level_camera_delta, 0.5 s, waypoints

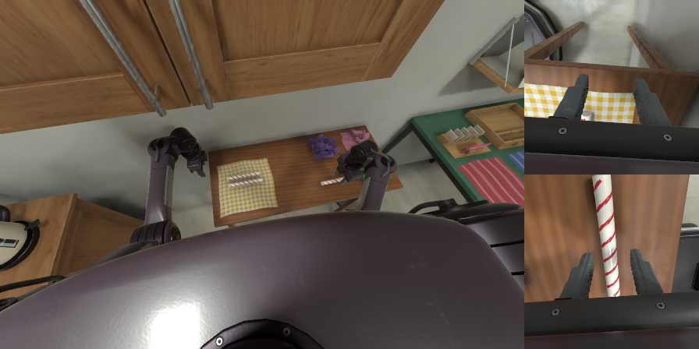R 356 718 348, 0 100 0, 22 0 -98, 41. L -268 687 375, 0 100 0, -20 0 98, 50. Base. Head -12 63. Camera 1529, 0 89 45, 100 0 0

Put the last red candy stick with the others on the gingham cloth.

R499530503500500500497 L500500500 B500500500 E500500
